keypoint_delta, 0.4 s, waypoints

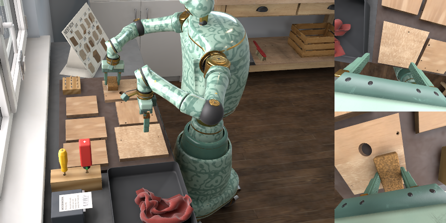R -222 1155 1795, -6 100 -2, -98 -6 -20, 54. L -36 1023 1315, -1 100 0, -19 0 98, 110. Base. Camera 1215, 3 59 80, 100 -6 0

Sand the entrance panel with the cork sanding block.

R438496488487501498506500502 L498500500501501500501501500 B500500500
